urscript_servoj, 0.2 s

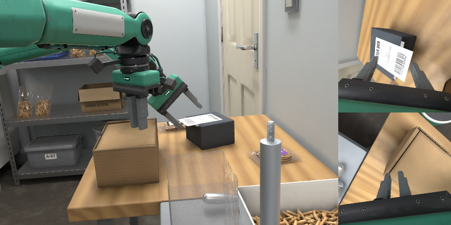R joints 107 24 -106 84 -73 84 13, 646 -99 929, -2 0 -100, -70 72 1, 16. L joints 100 20 -111 83 59 -69 1, 779 116 876, 62 20 -76, -73 -22 -65, 73. Torso joints 515. Base. Camera 700 -820 1146, 2 96 -26, 100 -4 -7
servoj([1.8659, 0.4237, -1.8453, 1.4748, -1.2785, 1.4626, 0.2227]) # right
rq_move(218) # right
servoj([1.7505, 0.3576, -1.9409, 1.4570, 1.0312, -1.2112, 0.0135]) # left
rq_move(87) # left
set_torso([0.515])
set_base([0.000, 0.000, 0.0000])

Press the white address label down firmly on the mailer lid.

servoj([1.8664, 0.4254, -1.8463, 1.4786, -1.2819, 1.4599, 0.2250]) # right
servoj([1.7499, 0.3572, -1.9408, 1.4553, 1.0325, -1.2108, 0.0118]) # left
rq_move(180) # left
set_base([0.000, 0.000, -0.0003])
